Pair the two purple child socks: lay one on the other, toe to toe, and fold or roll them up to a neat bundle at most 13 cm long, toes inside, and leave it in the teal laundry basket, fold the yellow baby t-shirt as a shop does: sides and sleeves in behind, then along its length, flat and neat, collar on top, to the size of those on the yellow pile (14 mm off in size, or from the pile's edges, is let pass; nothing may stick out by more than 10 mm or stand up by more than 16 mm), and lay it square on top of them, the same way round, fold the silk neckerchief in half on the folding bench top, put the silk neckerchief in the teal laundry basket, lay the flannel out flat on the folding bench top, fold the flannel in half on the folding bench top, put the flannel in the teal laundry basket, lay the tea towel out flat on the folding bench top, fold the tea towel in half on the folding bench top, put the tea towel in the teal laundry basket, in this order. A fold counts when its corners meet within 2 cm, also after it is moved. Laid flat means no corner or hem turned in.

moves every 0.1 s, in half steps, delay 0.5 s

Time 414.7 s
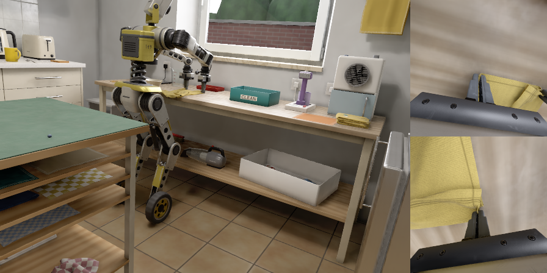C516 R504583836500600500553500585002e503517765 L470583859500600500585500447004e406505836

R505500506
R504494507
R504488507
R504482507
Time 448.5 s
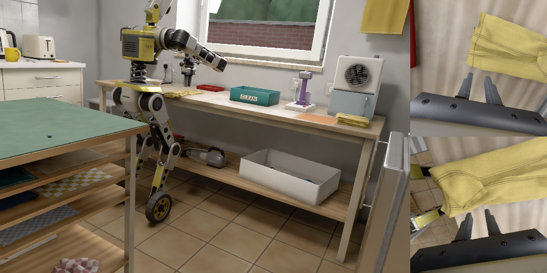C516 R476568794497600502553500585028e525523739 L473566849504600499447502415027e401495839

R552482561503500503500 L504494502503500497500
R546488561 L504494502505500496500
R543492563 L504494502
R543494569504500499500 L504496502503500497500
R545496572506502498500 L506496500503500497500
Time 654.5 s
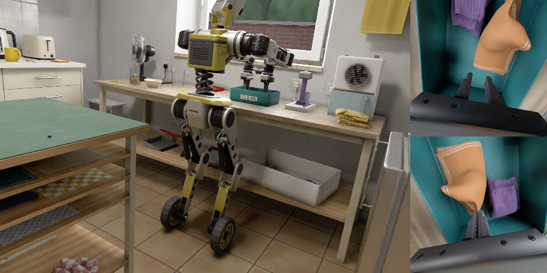C516 R608567769500600500554500584002e615506697 L579568794500600500446500416029e512505767

hold
hold
hold
hold
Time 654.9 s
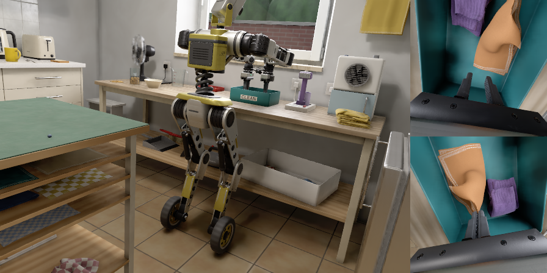C516 R608567769500600500554500584002e615506697 L579568794500600500446500416029e512505767

hold
R500504494
R502508490
R503512485
R501514483
R503516482
R502518480
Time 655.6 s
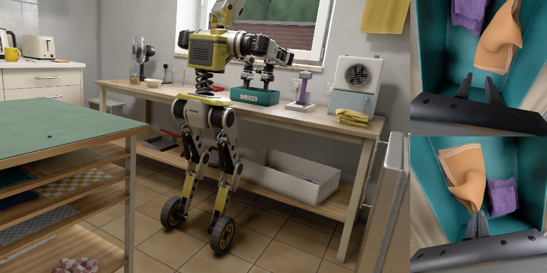C516 R608567768500600500554500584002e616506697 L579568794500600500446500416029e512505767

R501516483
R503514485
R502510487
R501508492
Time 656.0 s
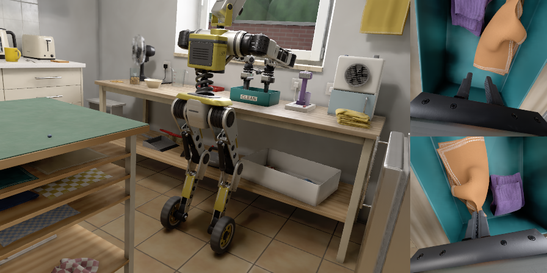C516 R609570764500600500554500584002e618508694 L579568794500600500446500416029e512505767

hold
hold
hold
hold
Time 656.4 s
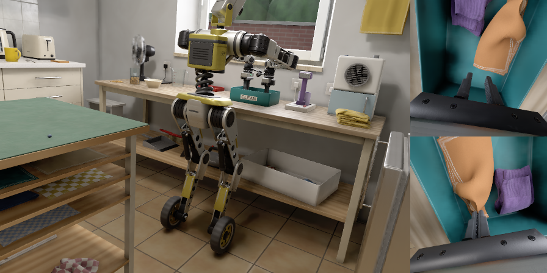C516 R609573762500600500554500584002e621509691 L579568794500600500446500416029e512505767

hold
R500498500
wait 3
R500502500496500495500 L497500500
R500502500492500488500 L493498501
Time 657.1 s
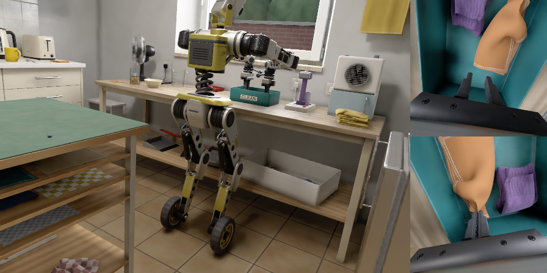C516 R609573761500600500554500584002e621510691 L579568794500600500446500416029e512505767

R500504500490500482500 L488498502
R503504497488500479500e476486528 L487498500
R503504497486500478500 L486498499
R503504500485500476500 L484496500
R502506499485500476500 L484496500
